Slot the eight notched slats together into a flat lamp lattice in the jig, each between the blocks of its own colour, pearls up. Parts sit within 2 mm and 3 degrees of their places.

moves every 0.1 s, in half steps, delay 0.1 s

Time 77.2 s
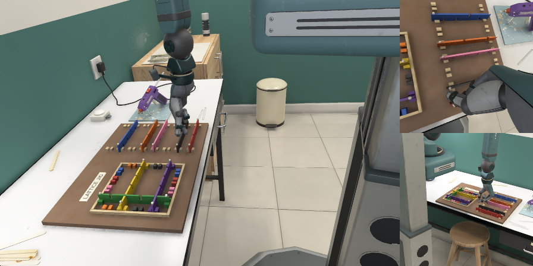C530 R485594423521581445469559575000t544546619i520546621m506540564e488447427

R531500547499578498500
R528502544499572498500
R523506538499562498500
R516514526500544500500
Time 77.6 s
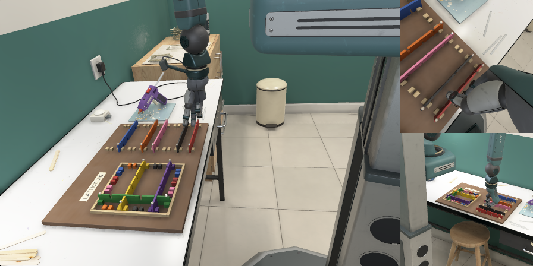C530 R490594432489580441514560579000t544546619i520546621m506540564e497447437

R510522515500526500500
R505522506500512500500
R501516502
hold
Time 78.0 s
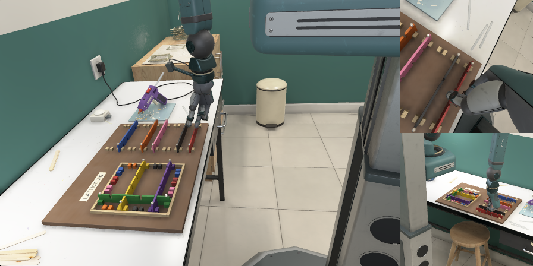C530 R492599436479580444528560575000t544546619i520546621m506540564e499451441

R500502500
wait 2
Rt499505499i501501501
Rt502505498i500501501
hold
